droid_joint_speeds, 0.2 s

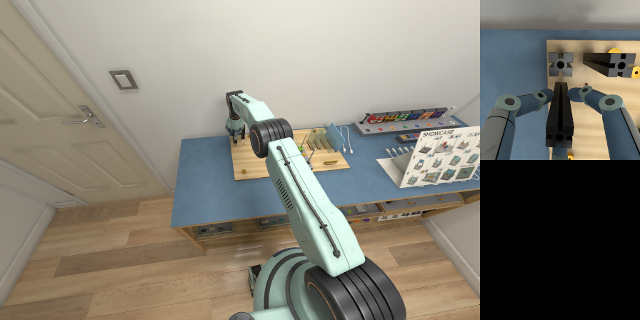R joints -11 71 35 -1 63 131, 723 142 102, 13 2 -99, -49 -87 -8, 21, tips 0 -18 146, 17 10 146, -16 9 146. Torso joints 321. Base. Head -7 53. Camera 42 200 764, 60 -8 -80, -13 -99 0

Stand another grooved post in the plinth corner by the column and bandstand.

[0.01, -0.18, 0.10, 0.00, 0.08, -0.01, 0.95, 0.000, 0.000, 0.000, 0.000, 0.000, 0.000, 0.000, 0.000, 0.000, 0.000, 0.000, 0.000, 0.00, 0.00, 0.00]
